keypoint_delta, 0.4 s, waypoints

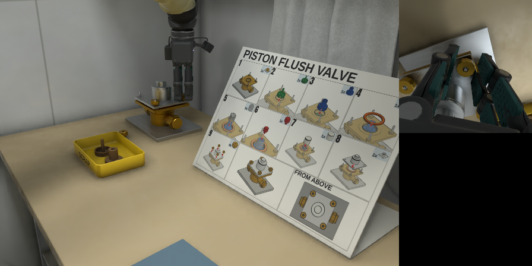R -46 329 1103, 0 100 0, -2 0 -100, 30. Camera 437, 0 38 92, 100 0 0

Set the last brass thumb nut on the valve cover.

R500491500499501505498501496
